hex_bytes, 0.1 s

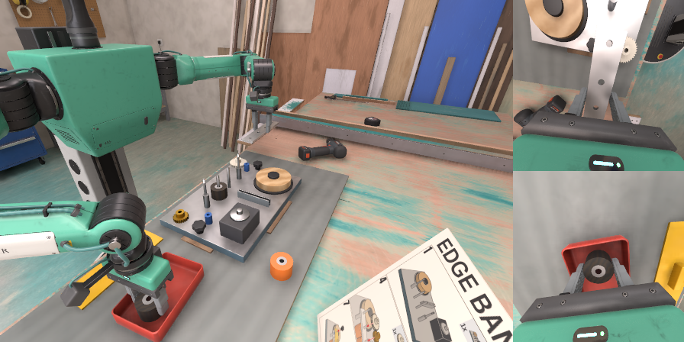R -212 472 293, 0 100 1, -93 0 37, 51. L 18 349 907, 0 100 0, -88 0 48, 43. Base. Camera 1317, 0 51 86, 100 1 0

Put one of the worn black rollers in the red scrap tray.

80180380D8008008009FC800800800800800800B21800800800
